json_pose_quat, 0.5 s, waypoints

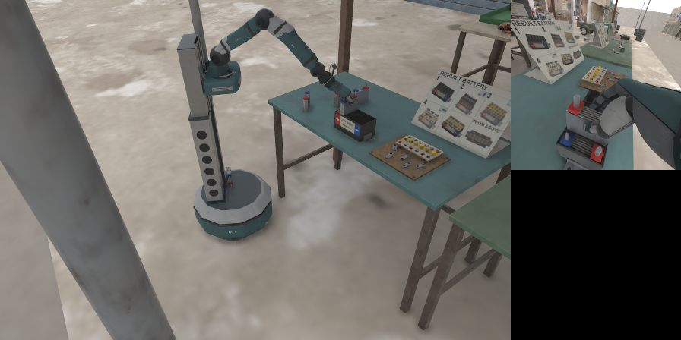R 723 -248 1006, 45 29 -85, 51 -86 -2, 22, tips 15 27 124, 22 64 125, 3 64 125. Base. Camera 293 -1965 1919, -4 79 -61, 100 -1 -9
{"arm": {"position": [0.723, -0.248, 1.006], "rotation": [0.081, -0.927, -0.255, -0.264], "gripper": 0.022, "thumb": [0.015, 0.027, 0.124], "index": [0.022, 0.064, 0.125], "middle": [0.003, 0.064, 0.125]}, "base": [0.000, 0.000, 0.000]}

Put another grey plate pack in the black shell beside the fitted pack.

{"arm": {"position": [0.724, -0.246, 0.965], "rotation": [0.081, -0.927, -0.254, -0.264], "gripper": 0.007, "thumb": [0.020, 0.055, 0.114], "index": [0.020, 0.046, 0.119], "middle": [0.004, 0.055, 0.121]}}
